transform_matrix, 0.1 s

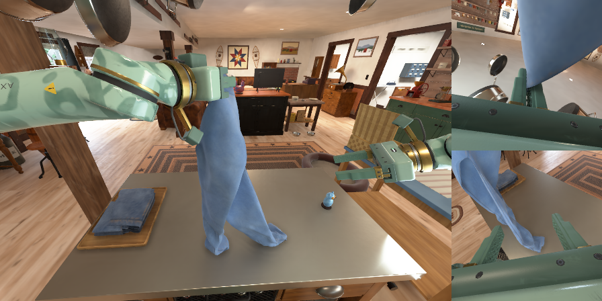R 472 -331 1276, 45 77 -46, 86 -50 0, 77. L 502 -29 1485, 76 -64 -4, 64 76 -9, 4. Base. Head -3 29. Camera 124 -5 1523, 88 -5 -48, -5 -100 0
right matrix: 0.237 0.863 0.446 0.472 0.399 -0.505 0.765 -0.331 0.886 -0.003 -0.464 1.276; gripper: 0.077
left matrix: -0.089 0.639 0.764 0.502 -0.045 0.763 -0.644 -0.029 -0.995 -0.091 -0.039 1.485; gripper: 0.004
base: 0.000 0.000 0.000
head: -0.052 0.498

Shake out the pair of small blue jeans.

right matrix: 0.237 0.863 0.446 0.471 0.399 -0.505 0.765 -0.331 0.886 -0.003 -0.464 1.276
left matrix: -0.087 0.640 0.764 0.502 -0.044 0.763 -0.644 -0.029 -0.995 -0.089 -0.038 1.485; gripper: 0.000
